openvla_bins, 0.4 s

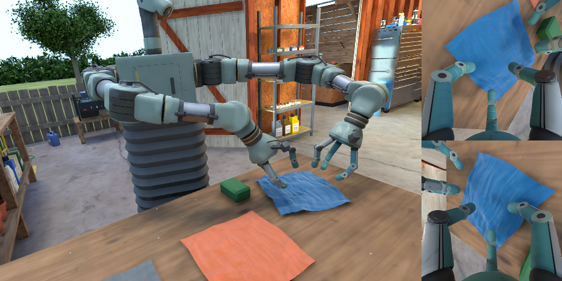R 217 99 737, 64 69 34, -75 65 10, 67, tips 0 -41 146, 36 21 147, -36 21 147. L 354 86 757, -43 88 22, -89 -36 -27, 67, tips 0 42 146, 36 -21 147, -36 -21 146. Camera 428, -8 -94 -33

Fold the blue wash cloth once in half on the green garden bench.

120 154 140 125 119 124 120 128 128 128 128 128 128 128 128 128 120 151 144 126 122 126 122 128 128 128 128 128 128 128 128 128
